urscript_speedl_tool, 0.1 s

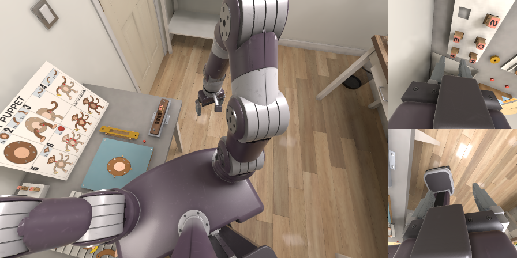R 70 635 397, 0 100 0, 92 0 40, 94. L -719 675 -115, -20 97 -16, 98 19 -9, 36. Base. Camera 760, 0 91 42, 100 0 0

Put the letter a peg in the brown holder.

speedl(in_tool([0.000, 0.000, 0.000, 0.00, 0.00, 0.00]), a=5) # right
rq_move(0) # right
speedl(in_tool([0.008, 0.010, 0.034, 0.00, 0.00, 0.00]), a=5) # left
rq_move(158) # left
set_base([0.000, 0.000, 0.00])
